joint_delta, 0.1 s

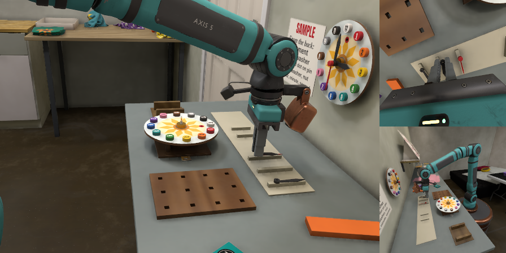R joints -7 4 107 0 70 23, 673 78 53, 0 0 -100, 26 96 0, 12. Base. Camera 288 -531 414, 30 86 -41, 95 -31 5

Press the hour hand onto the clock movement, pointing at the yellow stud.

R441461518500521814488 B500500500
